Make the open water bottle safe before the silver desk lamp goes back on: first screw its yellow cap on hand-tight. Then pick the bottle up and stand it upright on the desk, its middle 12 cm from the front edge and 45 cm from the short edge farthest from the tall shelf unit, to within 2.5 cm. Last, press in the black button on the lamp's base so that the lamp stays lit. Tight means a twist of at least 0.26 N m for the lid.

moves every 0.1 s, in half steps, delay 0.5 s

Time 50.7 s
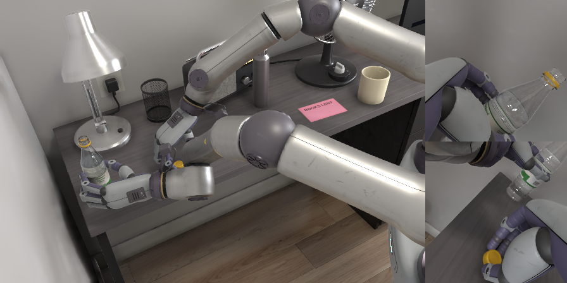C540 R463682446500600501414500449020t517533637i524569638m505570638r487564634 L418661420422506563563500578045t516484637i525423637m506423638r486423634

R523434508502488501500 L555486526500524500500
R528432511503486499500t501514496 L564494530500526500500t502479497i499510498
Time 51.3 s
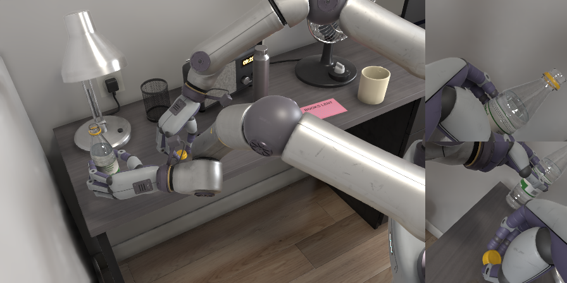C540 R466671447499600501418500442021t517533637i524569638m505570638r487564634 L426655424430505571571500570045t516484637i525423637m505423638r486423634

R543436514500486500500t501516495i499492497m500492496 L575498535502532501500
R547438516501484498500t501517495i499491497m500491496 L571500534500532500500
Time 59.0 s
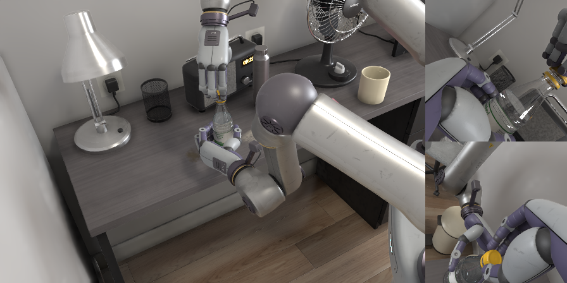C540 R494633455500600500484501401020t516532637i524568637m505570638r487564634 L493661456516505599599500484045t517484637i525423638m506422638r486423634

hold
hold
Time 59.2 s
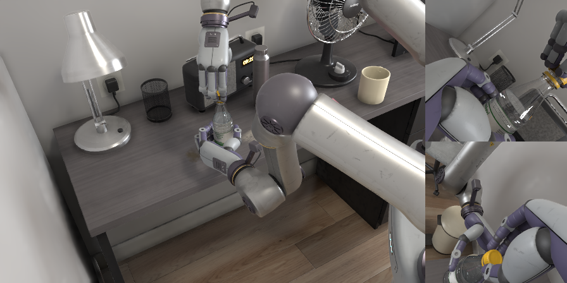C540 R494634455500600500484500401020t517532637i524568637m506570638r487564634 L493661456516505599599500484045t517484637i525423638m505422638r486423634

hold
R500500500500518500500t501517495i500492498m500491496
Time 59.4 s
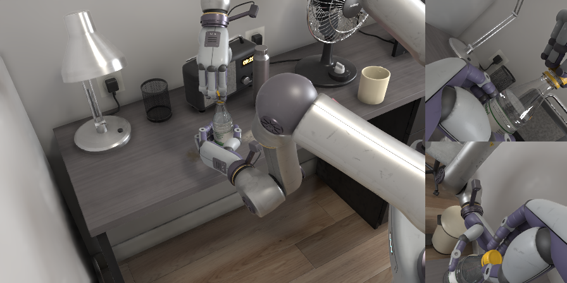C540 R494634455500600500484500401020t516532637i524568637m505570638r487564634 L493661456516505599599500484045t517484637i525423638m505422638r486423634

R500500500500540500500t501520494i499491497m500490496
R501502498500562500500t501523492i499489496m500489495
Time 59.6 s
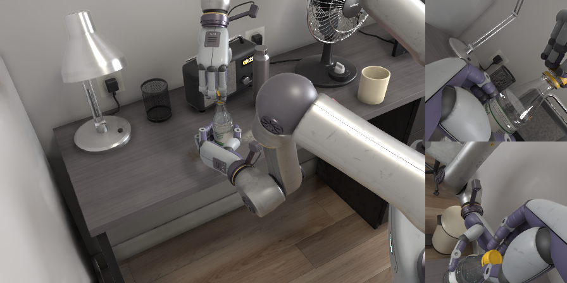C540 R494634455500600500484500401020t516532637i524568637m506570638r487564634 L493661456516505599599500484045t517484637i525423638m506422638r486423634

R499502497500578500500t501522493i499490497
R498500499500586500500t501523492i499489496
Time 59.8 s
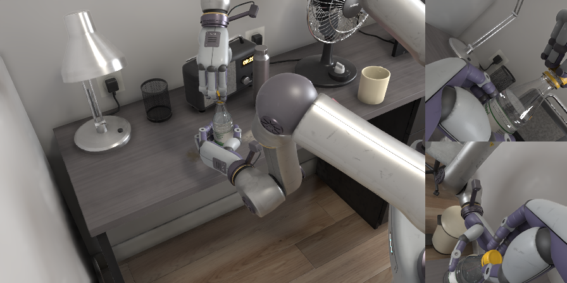C540 R494634455500600501484501401020t516532637i524568637m505570638r487564634 L493661456516505599599500484045t517484637i525423638m506422638r486423634

R498502499502584501500t502527491i499487496m500488495
R498502499502570501500t502529489i499485495m500487494
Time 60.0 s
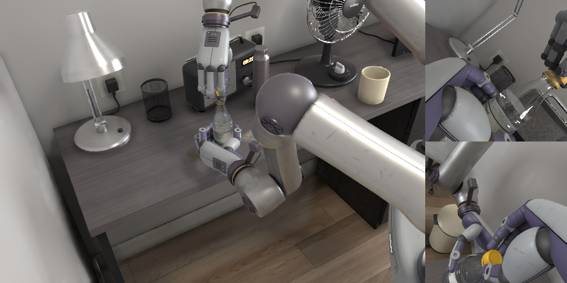C540 R494634455500600500474501403020t516532637i524568637m505570638r487564634 L493661456516505599599500484045t517484637i525423638m505422638r486423634

R498500499502554501500
R500500500502548501500t502528490i499487495 Lt499480497i500510498m500506498r500504499
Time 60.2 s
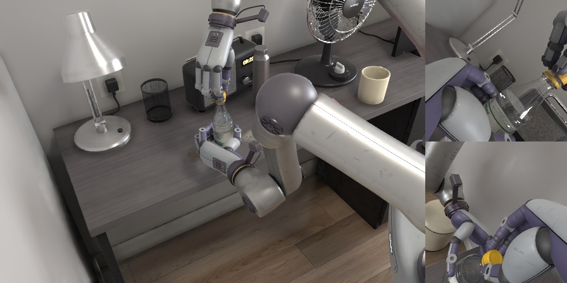C540 R494634455501600500450501413019t516533637i524567637m506570638r487564634 L493661456516505599599500484045t517484637i525423638m506422638r486423634

R500502500502546501500t502527490
R498500499500542500500t502526491
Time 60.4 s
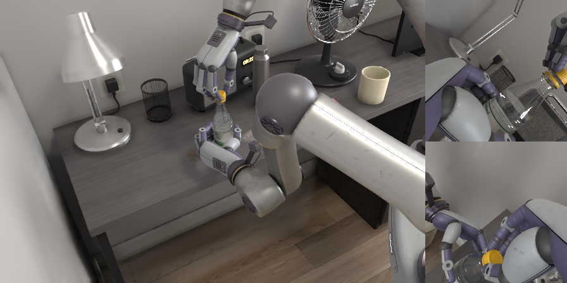C540 R494634455501600500425501434019t516533637i524567637m505570638r487564634 L493661456516505599599500484045t517484637i525423638m505422638r486423634

R498500496500538500500
R498500499500538500500
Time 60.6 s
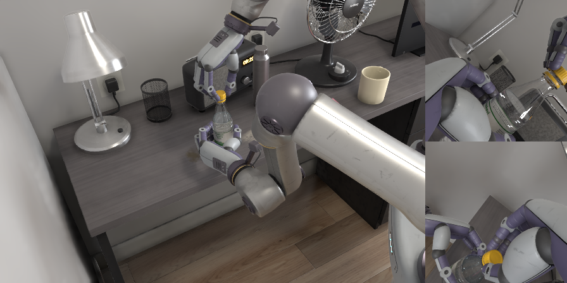C540 R493634455501600500411501454019t516533637i524567637m505570638r487564634 L493661456516505599599500484045t517484637i525422638m506422638r486423634

R498500499499538502500
R497500501499546502500
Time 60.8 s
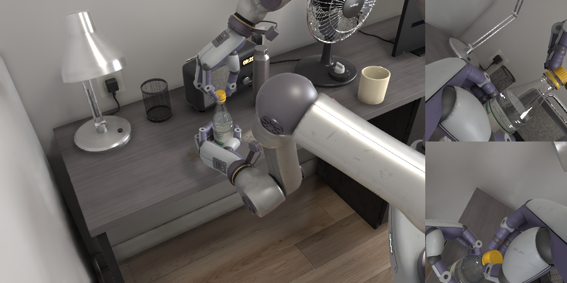C540 R493634455501600500404501471019t516534637i524567637m505570638r487564634 L493661456516505599599500484045t517484637i525422638m506423638r486423634

R497500501500558500500
R496500502502566501500
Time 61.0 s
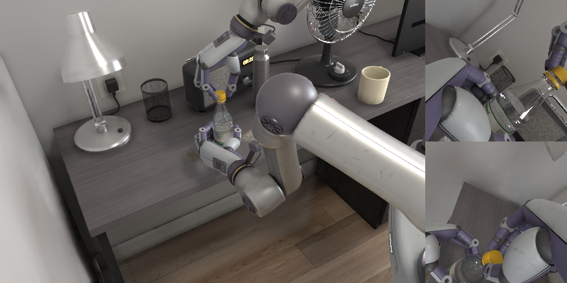C540 R493634455501600500401501486019t516533637i524567637m505570638r487564634 L493661456516505599599500484045t517484637i525423638m505423638r486423634

R496500502502576501500
R496500502500584500500 L500500500
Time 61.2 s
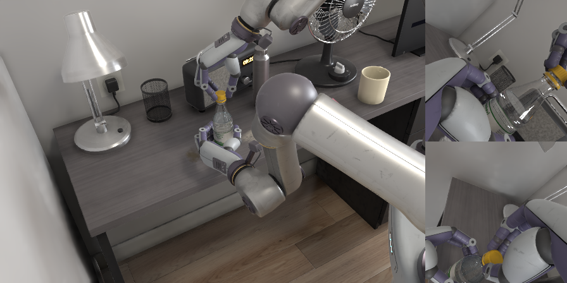C540 R493634455502600500400502500019t516533637i524567637m505570638r487564634 L493661456516505599599500484045t516484637i525423638m505423638r486423634

R497500501502588501500
R498500503502590501500
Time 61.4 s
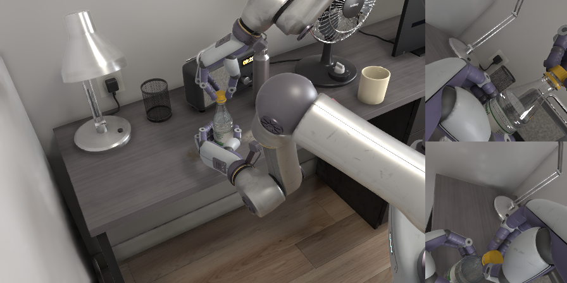C540 R493634455501600499402501518019t516533637i524567637m506570638r487564634 L493661456516505599599500484045t516484637i525423638m506423638r486423634

R498500503500588500500
R499500502501588498500
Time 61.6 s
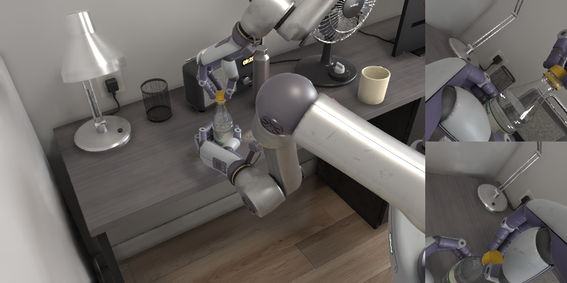C540 R493634455501600500410501543019t516533637i524567637m506570638r487564634 L493661456516505599599500484045t516484637i525423638m505423638r486423634

R500500500501588498500
R500500500501586498500
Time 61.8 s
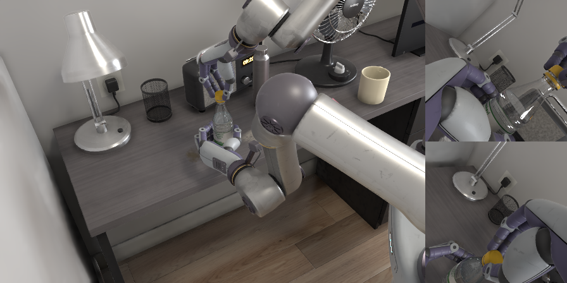C540 R493634455501600499428501570019t516533637i524567637m505570638r487564634 L493661456516505599599500484045t516484637i525423638m506423638r486423634

R499500502501588498500
R501500503501584498500t502519494i499491497m500490496
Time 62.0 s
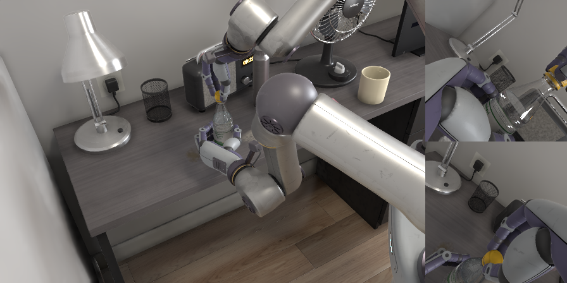C540 R492634456500600499456501590019t516533637i524567637m506570638r487564634 L493661456516505599599500484045t516484637i525423638m506423638r486423634

R502500501500570500500t500507499i500497499m500497499
R500500500500550500500t500499500i500501500m500501500r500501500
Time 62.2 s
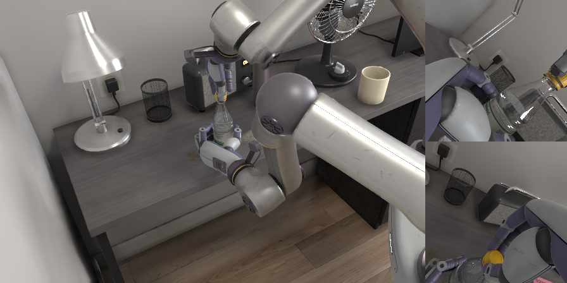C540 R492634456500600499487501599019t516533637i524567637m506570638r487564634 L493661456516505599599500484045t516484637i525423638m506423638r486423634

R500502500500526500500t500499500i500501500m500501500r500502500
R500502500500508500500t500499500i500501500m500502500r500503500
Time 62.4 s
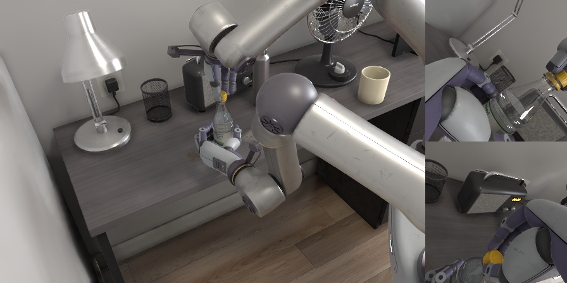C540 R492634456500600499520501598019t516533637i524567637m505570638r487564634 L493661456516505599599500484045t516484637i525423638m505423638r486423634

Rt501499500i500502500m500502500r500503500
R500502500501496498500t501494500i501506500m500506500r499507500 Lt501480497i500510498r499503499
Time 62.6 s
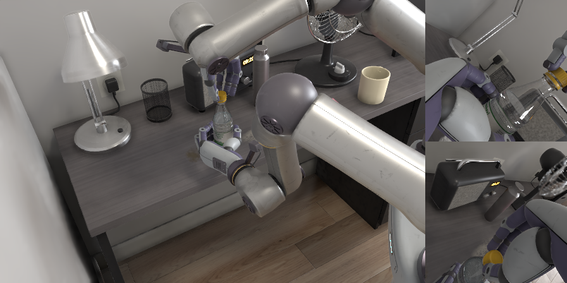C540 R493634456500600499549501587019t516533637i524567637m505570638r487564634 L493661456516505599599500484045t516484637i525423638m505423638r486423634

R500502500500480500500t501493499i501509500m500507499r499510500
R499502497500460500500t500495499i501506500m500504499r499510500
